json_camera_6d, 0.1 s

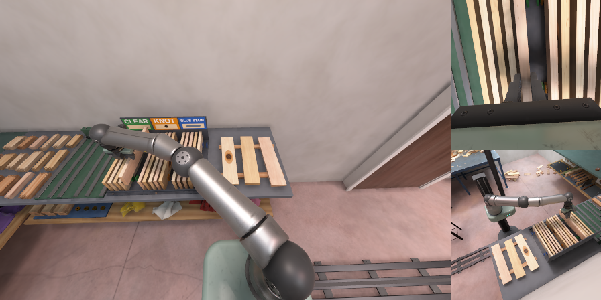R -480 36 770, -10 43 90, 100 4 9, 15. Base. Camera 738, 0 -67 -74
{"arm": {"position": [-0.480, 0.036, 0.770], "rotation": [-0.005, -0.901, 0.433, 0.995, 0.037, 0.089], "gripper": 0.015}, "base": [0.000, 0.000, 0.000]}

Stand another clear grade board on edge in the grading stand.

{"arm": {"position": [-0.479, 0.051, 0.794], "rotation": [-0.002, -0.903, 0.429, 0.995, 0.040, 0.090], "gripper": 0.000}, "base": [0.000, 0.000, 0.000]}
